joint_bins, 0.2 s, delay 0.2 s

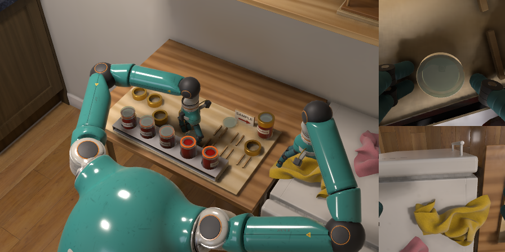R joints 152 103 -86 113 122 -113 -43, 375 -344 236, 0 1 -100, 0 100 1, 126, tips 0 -75 146, 12 74 147, -12 74 147. L joints 117 62 -76 110 -82 89 -40, 476 117 28, 1 1 -100, -43 -90 -1, 61, tips 0 39 145, 12 -38 146, -12 -39 146. Torso joints 364. Base. Camera -513 -597 1383, 55 40 -73, 56 -83 -4

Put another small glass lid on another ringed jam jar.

128 128 128 128 128 128 128 255 128 128 128 128 128 128 128 128 128 128 128 128 128 128 128 128 106 128 126 128 128 129 128 128 130 128 128 128 128 128
